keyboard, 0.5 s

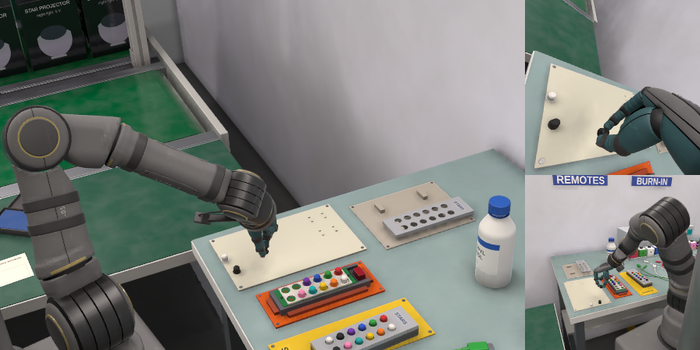R -67 909 1167, 0 100 2, 31 -2 95, 3, tips 12 27 105, 13 49 105, 5 37 60. Base. Camera 965, -4 55 84, 100 8 0

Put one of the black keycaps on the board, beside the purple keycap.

> d36 f7 s47 x2
